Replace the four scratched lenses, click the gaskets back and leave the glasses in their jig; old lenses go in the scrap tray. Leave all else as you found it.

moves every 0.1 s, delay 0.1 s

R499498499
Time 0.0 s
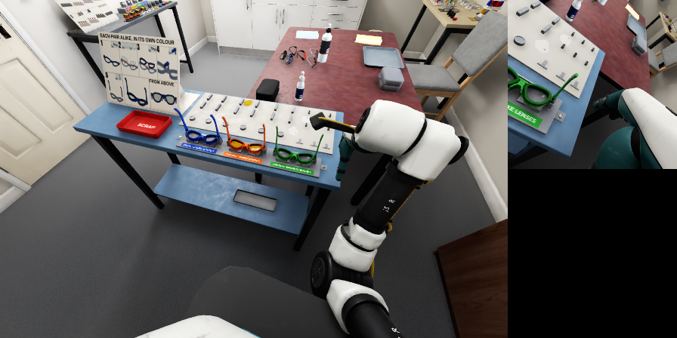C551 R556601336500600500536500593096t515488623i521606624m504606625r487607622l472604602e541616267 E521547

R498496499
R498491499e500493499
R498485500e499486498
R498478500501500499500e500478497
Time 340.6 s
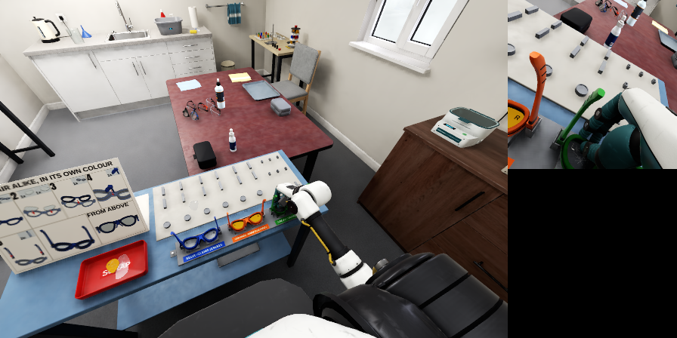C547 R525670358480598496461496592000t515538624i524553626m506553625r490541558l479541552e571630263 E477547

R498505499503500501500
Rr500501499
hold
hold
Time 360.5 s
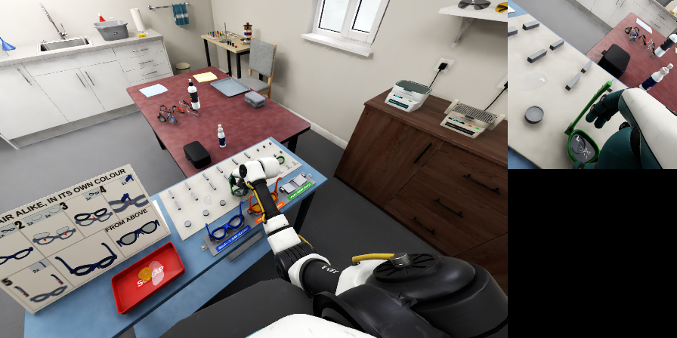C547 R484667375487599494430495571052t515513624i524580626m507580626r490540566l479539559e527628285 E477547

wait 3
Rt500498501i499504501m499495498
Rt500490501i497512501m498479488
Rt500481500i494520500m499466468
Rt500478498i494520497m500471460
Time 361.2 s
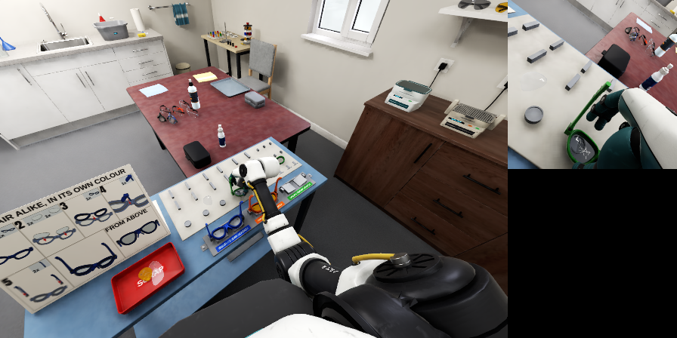C547 R484667375487599494430495571054t515510625i523585627m505572622r490540566l479539559e527628286 E477547

Ri494512497m501485467
Rm501497481
Rm501499491
Ri500502499m500500495
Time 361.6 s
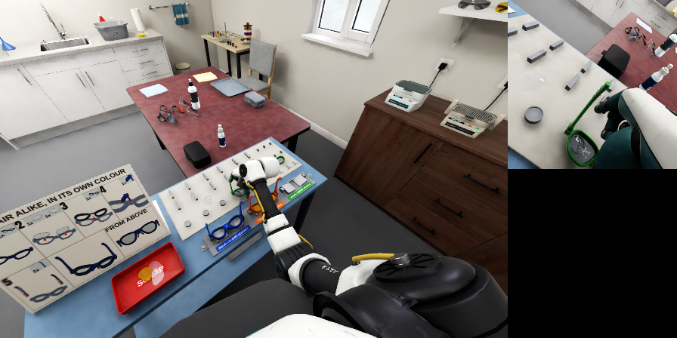C547 R484667375487599494430495571070t515489623i516604624m506543579r490540566l479539559e527628286 E477547

Rt500504501i500494501
Rt500511501i500488501m500500499
R500499499500501501500t500514501i500489501
Rt500512497i500493498
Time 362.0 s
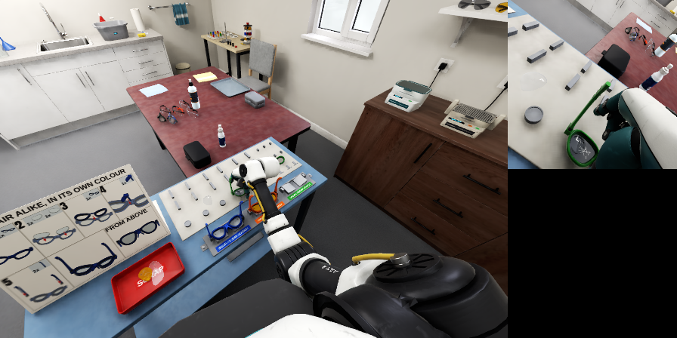C547 R484667375487599494430495571062t515493624i515597626m506543574r490540566l479539559e527628286 E477547

R500500499499501501500t500510492i500492489
R500500499t501512484i500490484
R500500500499501501500t501510485i501490484
R500500500499502501500t501511490i501490492
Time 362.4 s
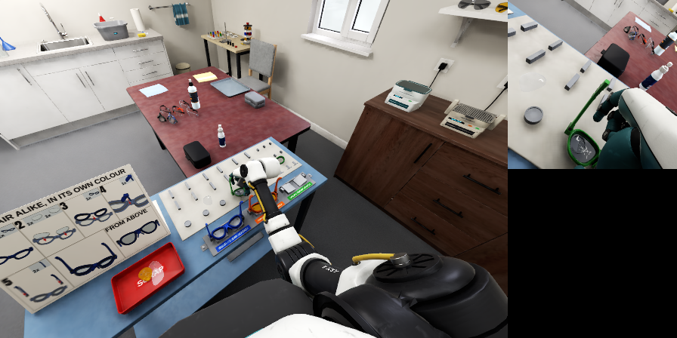C547 R484668375485599494431494572041t515508619i515585620m506543574r490540566l479539559e528628286 E477547

R500500500t501511496i502489497
R501500499498502501500t501510499i501493500
R501500500t500502500i501495500
R501501500498502501500t500499500i500497500
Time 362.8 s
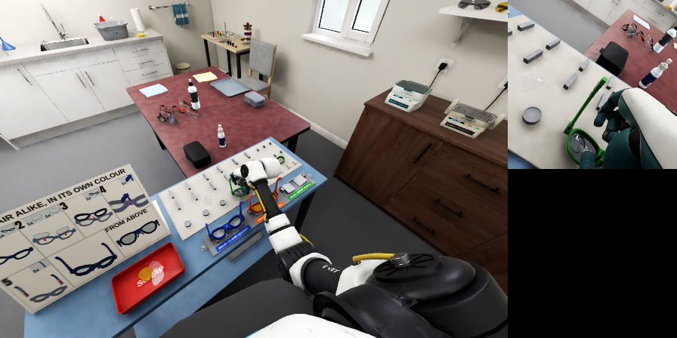C547 R484668376484598492433495574018t517523607i517570608m506543574r490540566l479539559e528628286 E477547

R500501500498502501500t500498500
R500501500498502501500t500503500
R501500500499502501500t500500499i500498499
R501500500499502501500t500504498i501495498m500500499r500500499l500500499
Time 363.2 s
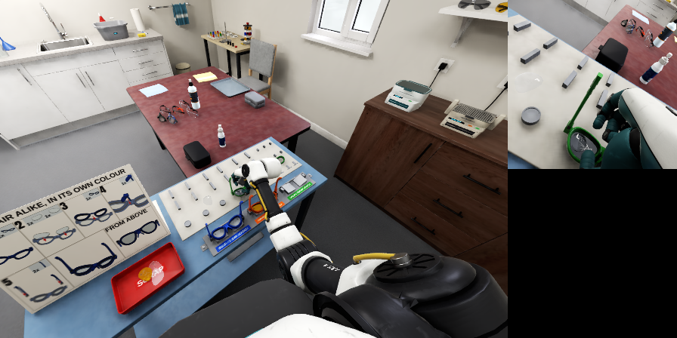C547 R484669376482598489435496576017t517523607i517567608m506543574r490540566l479539559e529628287 E477547

R501501499499502501500t500501499i500498499m500500499r500501500l500501500
R500501500499501501500t501506499i501495499m500500498r500501498l500500498
R500501500499501501500t500501501i499503501m500500501r500500501l500500501
R500500500499501501500
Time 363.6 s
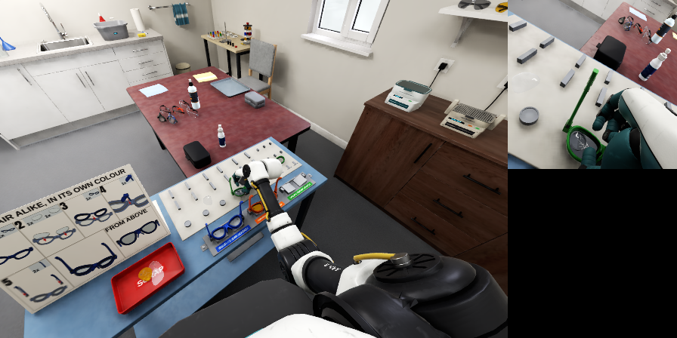C547 R485670376480597488436497577012t517527605i518564607m506543573r490541565l479539559e529628287 E477547

R500499499499501501500i499504501
R500499499499501501500
R500499499499501500500
R500500499499501500500
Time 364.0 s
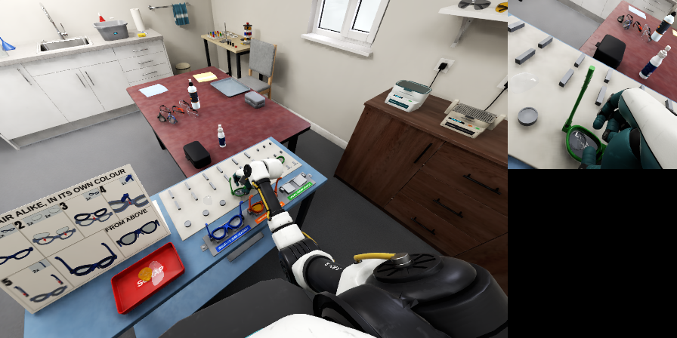C547 R485671377479597487438497578013t517527606i517567608m506543574r490540567l479539560e530628288 E477547

R500499499
R500499499
R500499499500501500500
hold
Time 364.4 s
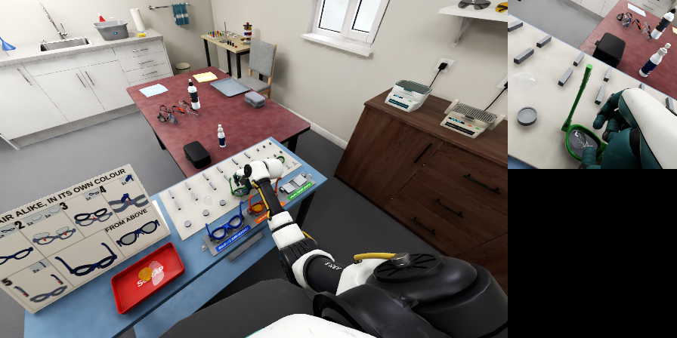C547 R485671377479597486438498579013t517527606i517567608m506543574r490540567l479539560e530628288 E477547

hold
hold
R500504499499500500500
R500509499
R500508499
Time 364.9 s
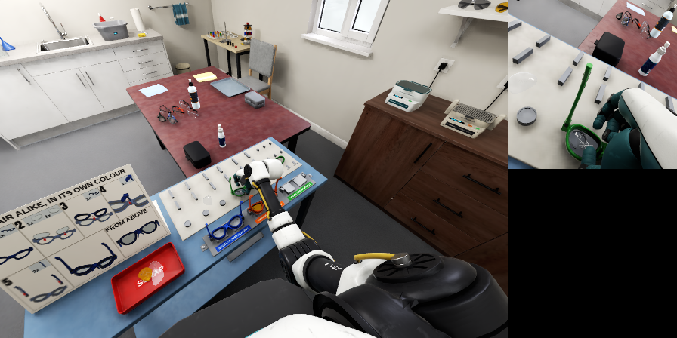C547 R485672377478597486439498579013t517527606i517567608m506543574r490540567l479539560e530628288 E477547

hold
hold
hold
hold
R499501499
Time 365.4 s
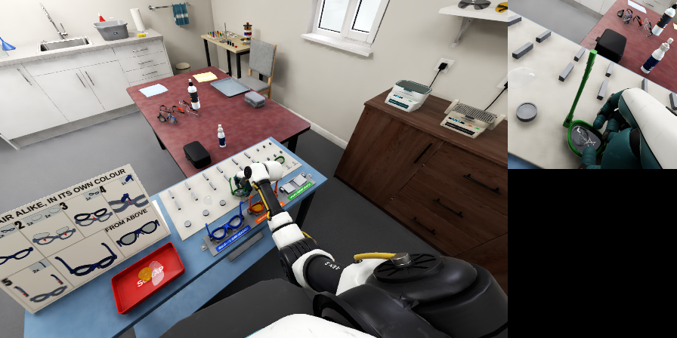C547 R485674377478597485439498579013t517527606i517567608m506543574r490540567l479539560e530628288 E477547

R499503499
R499504499
R500504499
R500505499
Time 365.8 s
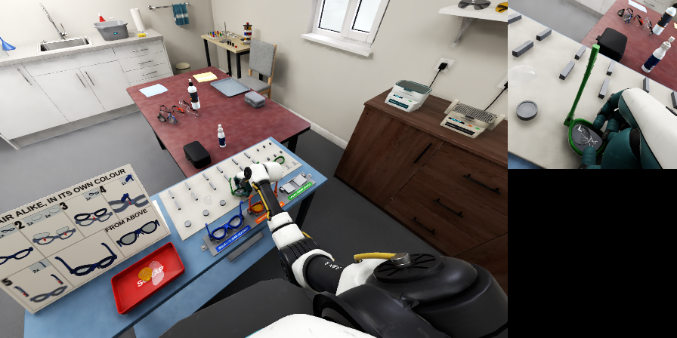C547 R485676377478597485439499579013t517527606i517567608m506543574r490540567l479539560e530628288 E477547

R500506498
hold
R499499499500500500500
hold
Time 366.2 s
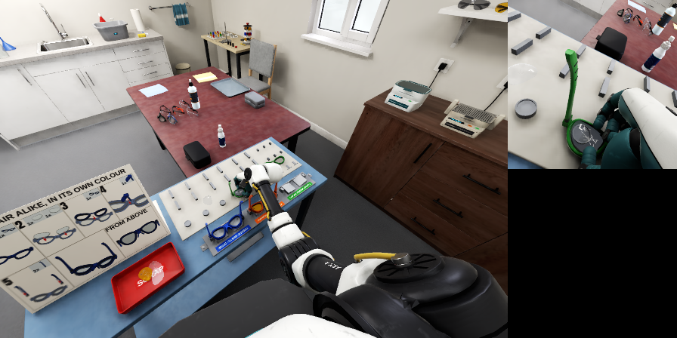C547 R485677377478597486439498579013t517527606i517567607m506543574r490540567l479539560e530627289 E477547

R499499499
Rt501499501i500500501
hold
hold
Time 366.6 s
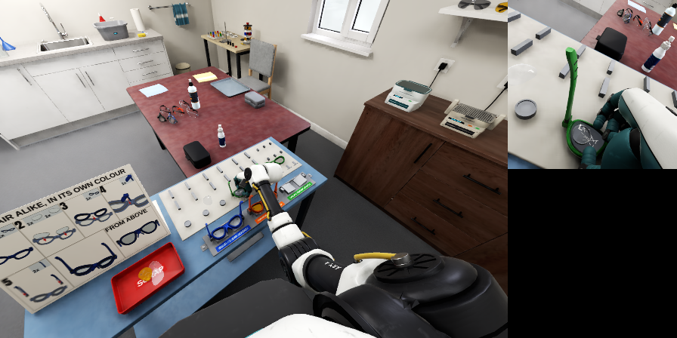C547 R485677377478596486439498579013t517527606i517567607m506543574r490540567l479539560e530628288 E477547

Ri500501501
R500499498t500499500
R500498498
Rt499499500
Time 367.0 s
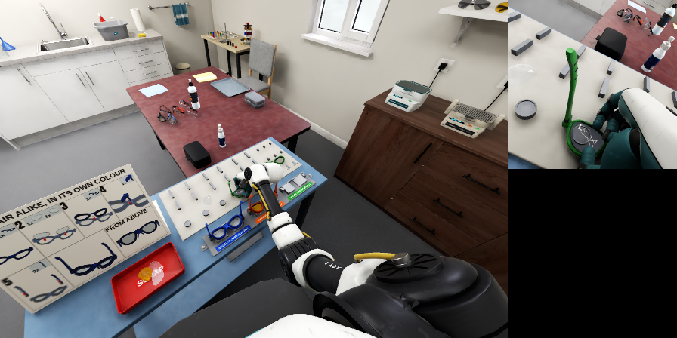C547 R485677377478596486439498579013t518527607i517567608m506543574r490540567l479539560e530628288 E477547

R499498497
R498498496500501499500t499497501i499503500
Rt498491500i498509499
Rt499490500i498510499
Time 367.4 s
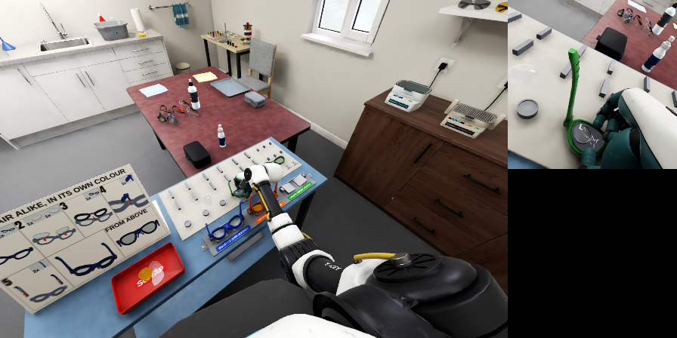C547 R485676376478597486439498580015t517526606i517568608m506543574r490540567l479539560e530628287 E477547

R499498499i499507499
Rt500499500i500501500
R499499499t500502500i500498500
R500500499
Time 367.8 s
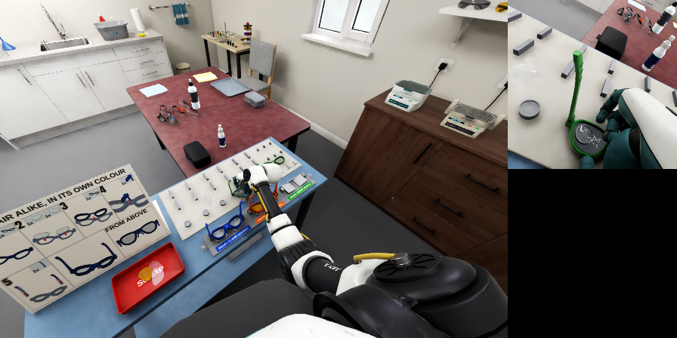C547 R485677376479597486440499580028t516517607i516577607m506543574r490540567l479539560e529628287 E477547

hold
R500499499
hold
hold
Rt500502500i500498500
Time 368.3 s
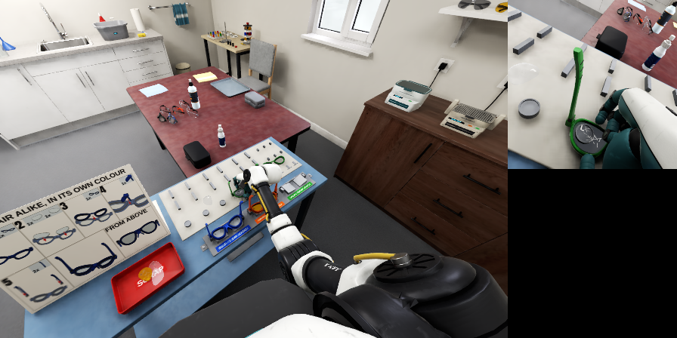C547 R485677376479597486440499580025t516519607i516575608m506543574r490540567l479539560e529628287 E477547

Rt501504500i501495500
hold
Rt501503500i501495500
Ri500496500
hold
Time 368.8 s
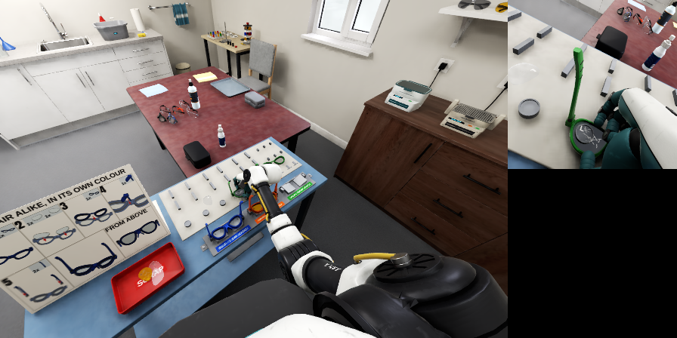C547 R485677376479597486440499580019t517523607i517570608m506543574r490540567l479539560e529628287 E477547

Rt499498499i500499499r500500499
Rt500501499i501497499m500500497r500500497l500500497
Rl501500497
Rt500504499i500496499m500500497r500500497
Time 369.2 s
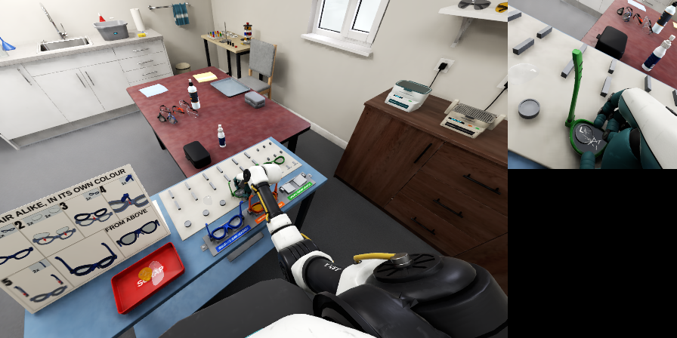C547 R485677376479597486440499580020t517521606i517569607m506543574r490540565l479539559e529628287 E477547

R499499499m500500497r500500497l501501497
Ri501495499m500500497r500500497
Rm500500497r500500497l500500498
Rm500500497r500500497l500500498
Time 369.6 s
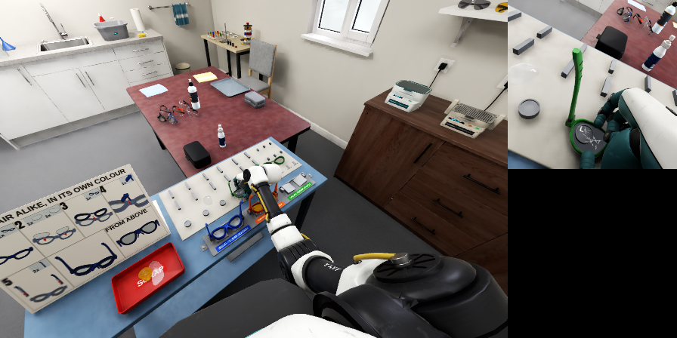C547 R485677376479597486440498580019t517522607i517569608m506543569r490540561l479540555e529628287 E477547

hold
Ri500494498m500500497r500501498
Rm500501498l500501499
hold
